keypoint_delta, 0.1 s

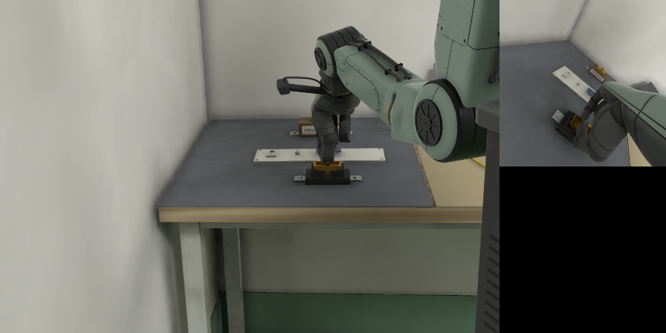R 125 441 1289, 0 100 0, 4 0 100, 2, tips 22 40 129, 25 69 131, 8 53 78, -14 50 70. Camera 1300, -2 33 95, 100 5 0

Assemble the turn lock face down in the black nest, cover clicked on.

R508502499482500506482500497t501505498i501496498m500500500r500500500
